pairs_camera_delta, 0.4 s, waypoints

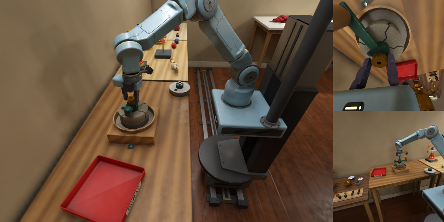R -120 -46 672, 1 77 64, 93 24 -29, 39. Base. Camera 557, -2 -77 -64

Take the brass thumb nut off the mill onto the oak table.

position x=-12 y=+7 z=-9 rotation rx=+0.3 ry=+39.3 rz=+32.4
